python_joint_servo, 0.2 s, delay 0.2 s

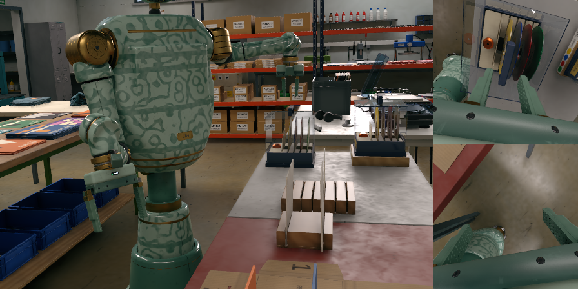R joints 10 -6 32 118 129 136 97, 374 -376 131, 30 0 -96, 0 -100 0, 110. L joints 103 140 -90 94 123 -120 -61, -11 692 295, 0 0 -100, 82 57 0, 40. Torso joints 492. Base. Camera 1324 -907 524, -74 65 -21, 67 75 -4
right.servo_j([0.169, -0.103, 0.555, 2.053, 2.256, 2.366, 1.692])
right.gripper.move(0.110)
left.servo_j([1.793, 2.448, -1.576, 1.638, 2.148, -2.096, -1.068])
left.gripper.move(0.040)
torso.move(0.492)
base.move(0.000, 0.000, 0.000)

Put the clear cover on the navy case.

right.servo_j([0.169, -0.102, 0.555, 2.053, 2.256, 2.367, 1.692])
left.servo_j([1.760, 2.442, -1.549, 1.636, 2.182, -2.105, -1.059])
